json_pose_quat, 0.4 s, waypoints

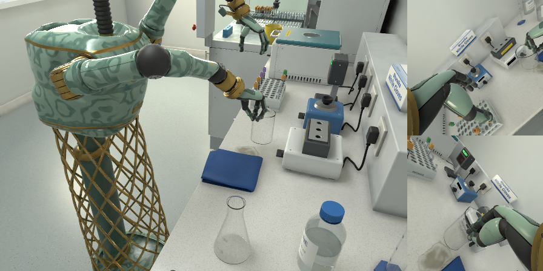R 481 89 128, 16 9 -98, 85 50 18, 0, tips 10 34 103, 18 42 105, 2 46 105. L 410 326 257, -1 -8 -100, -100 2 1, 58, tips 13 -4 105, 18 -74 106, 3 -75 105. Camera 612 -717 582, -29 79 -55, 94 34 0
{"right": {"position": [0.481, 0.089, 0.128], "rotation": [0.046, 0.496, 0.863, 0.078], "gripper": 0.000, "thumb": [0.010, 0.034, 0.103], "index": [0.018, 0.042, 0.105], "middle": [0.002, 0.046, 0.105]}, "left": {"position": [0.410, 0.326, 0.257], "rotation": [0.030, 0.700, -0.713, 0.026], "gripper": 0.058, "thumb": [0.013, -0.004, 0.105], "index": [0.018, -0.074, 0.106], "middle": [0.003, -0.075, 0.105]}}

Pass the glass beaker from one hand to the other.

{"right": {"position": [0.454, 0.050, 0.159], "rotation": [0.041, 0.439, 0.894, 0.080], "thumb": [0.018, 0.066, 0.084], "index": [0.014, 0.017, 0.090], "middle": [0.005, 0.033, 0.098]}, "left": {"position": [0.449, 0.240, 0.252], "rotation": [0.092, 0.685, -0.719, 0.081], "gripper": 0.036, "thumb": [0.013, -0.016, 0.104], "index": [0.018, -0.063, 0.105], "middle": [0.003, -0.065, 0.105]}}
